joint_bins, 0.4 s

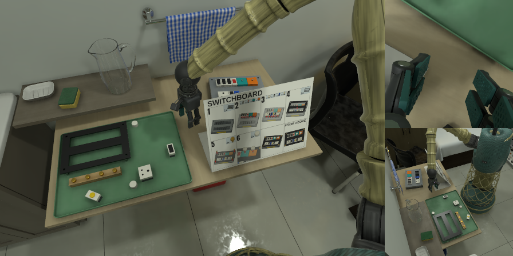R joints 143 33 7 111 -49 -41 -38, 676 -377 97, -1 0 -100, 90 -44 0, 60. Torso joints 561. Base. Camera 367 64 800, 31 -47 -82, -83 -55 0

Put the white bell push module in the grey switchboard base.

111 106 156 121 133 126 123 137 128 128 128 128
